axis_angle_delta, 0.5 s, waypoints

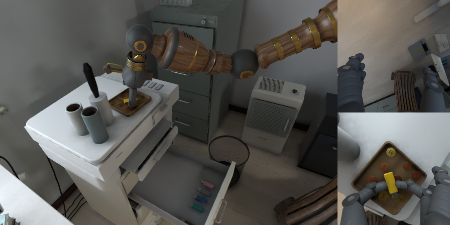R 691 -530 418, 24 -21 -95, -29 -95 14, 15, tips 0 -22 129, 23 88 139, 0 11 131, -23 87 140. L 699 237 388, 0 0 -100, 0 -100 0, 126, tips 0 76 145, 23 -74 147, 0 -74 147, -23 -74 147. Camera 772 78 852, -26 -72 -65, -92 39 -7

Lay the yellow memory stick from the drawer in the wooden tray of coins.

right position: -0.2 0.0 0.2; rotation: 0.93 0.28 -0.24 0.4; gripper: 2.2; thumb: 0.0 -0.4 0.0; index: 0.0 0.1 0.0; middle: 0.0 0.4 0.0; ring: 0.0 0.0 0.0
left position: -0.2 0.0 0.1; rotation: 0.17 -0.52 -0.84 0.1
